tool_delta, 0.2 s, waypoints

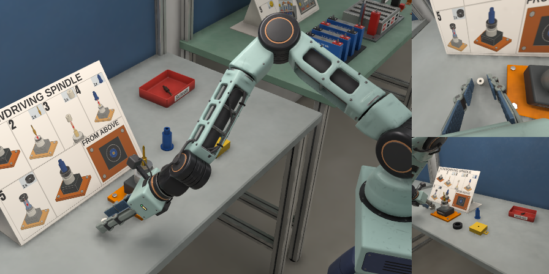R -202 947 958, -69 70 17, 25 1 97, 40. Camera 977, 2 59 81, 100 -3 0

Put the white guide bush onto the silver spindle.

R500501506500500500500
